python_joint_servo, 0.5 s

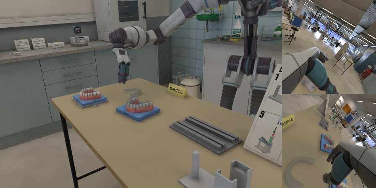R joints 8 55 9 106 79 -66 -57, 561 -492 112, 18 -11 -98, 54 84 0, 45, tips 22 21 153, 30 86 155, 6 86 155. L joints 39 33 0 124 45 -66 77, 714 221 464, 43 -81 -39, -89 -45 -5, 119, tips 21 13 152, 30 -130 154, 6 -130 154. Torso joints 527. Camera 1411 376 449, -71 -61 -34, -64 77 -6
right.servo_j([0.145, 0.963, 0.152, 1.842, 1.376, -1.157, -0.993])
right.gripper.move(0.045)
right.move_thumb(0.022, 0.021, 0.153)
right.move_index(0.030, 0.086, 0.155)
right.move_middle(0.006, 0.086, 0.155)
left.servo_j([0.687, 0.583, -0.003, 2.159, 0.791, -1.152, 1.343])
left.gripper.move(0.119)
left.move_thumb(0.021, 0.013, 0.152)
left.move_index(0.030, -0.130, 0.154)
left.move_middle(0.006, -0.130, 0.154)
torso.move(0.527)

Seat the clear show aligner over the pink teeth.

right.servo_j([0.252, 0.998, -0.042, 1.773, 1.616, -1.438, -1.333])
right.gripper.move(0.034)
right.move_thumb(0.022, 0.031, 0.153)
right.move_index(0.030, 0.084, 0.155)
right.move_middle(0.006, 0.085, 0.155)
left.servo_j([0.688, 0.583, -0.003, 2.160, 0.790, -1.153, 1.344])
